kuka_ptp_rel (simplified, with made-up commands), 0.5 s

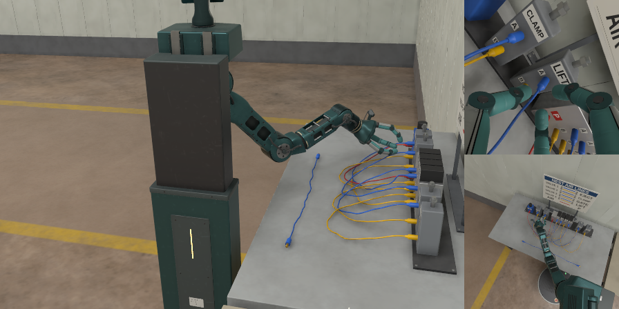R joints 49 35 77 5 -60 78, 464 -554 125, 4 -91 -41, -86 -24 46, 31, tips 0 -24 153, 21 12 153, -21 12 153. Torso joints 663. Base. Camera -1352 -496 874, 87 27 -40, 28 -96 -4

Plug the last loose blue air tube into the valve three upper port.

PTP_REL {A1 1.63, A2 -7.74, A3 20.19, A4 16.41, A5 -18.34, A6 -14.19}
GRIP(30.5)
